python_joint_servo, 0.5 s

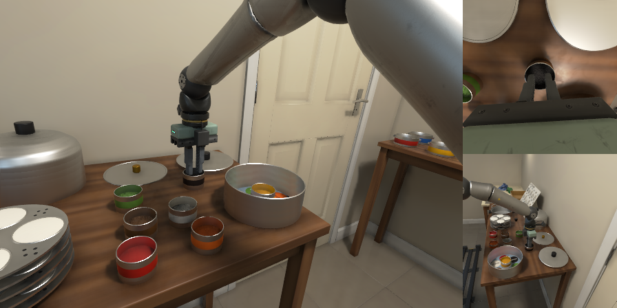R joints -17 42 -8 78 6 61 2, 638 132 52, 0 0 -100, 12 -99 0, 19. Torso joints 433. Camera 96 353 306, 80 -50 -33, -50 -86 7
arm.servo_j([-0.302, 0.734, -0.136, 1.359, 0.104, 1.060, 0.030])
arm.gripper.move(0.019)
torso.move(0.433)

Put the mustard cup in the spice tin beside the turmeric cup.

arm.servo_j([-0.302, 0.738, -0.135, 1.377, 0.103, 1.031, 0.029])
arm.gripper.move(0.033)
